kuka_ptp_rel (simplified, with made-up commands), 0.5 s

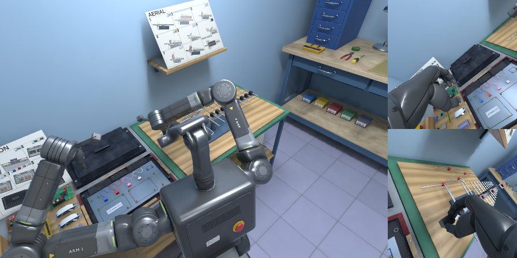R joints 142 6 -117 96 99 -89 125, 502 -31 960, 1 0 -100, 70 -72 1, 20, tips 15 29 124, 23 65 125, 6 64 125, -10 43 56, -22 41 51. L joints 152 79 -84 120 96 -104 45, 364 360 1123, 10 1 -100, -99 -9 -10, 35, tips 15 -22 124, 23 -72 125, 6 -72 125, -10 -40 66, -21 -39 60. Torso joints 169. Base. Camera -329 200 1739, 69 -31 -66, -45 -89 -6

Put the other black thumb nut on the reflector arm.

R: PTP_REL {A1 0.08, A2 2.38, A3 1.16, A4 2.97, A5 -3.32, A6 2.64, A7 -5.01}
R: GRIP(28.1)
R: SET_thumb({thumb_x -1.1, thumb_y -12.0, thumb_z 2.4})
R: SET_index({index_x 0.7, index_y 6.8, index_z 0.7})
R: SET_middle({middle_x 0.1, middle_y 6.8, middle_z 0.8})
L: PTP_REL {A1 -0.03, A2 0.15, A3 -0.01, A4 0.04, A5 -0.01, A6 0.04, A7 -0.08}
L: GRIP(34.9)
